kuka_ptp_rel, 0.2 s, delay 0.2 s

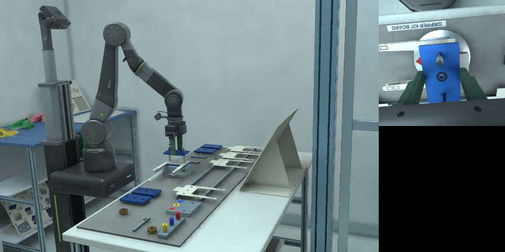R joints -20 23 108 0 49 20, 421 64 113, 0 0 -100, 0 100 0, 55. Torso joints 468. Base. Camera 1189 -1470 585, -41 89 -21, 91 41 -4

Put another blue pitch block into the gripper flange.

PTP_REL {A1 0.12, A2 0.88, A3 0.03, A4 0.12, A5 -0.65, A6 -0.24}
GRIP(68.2)
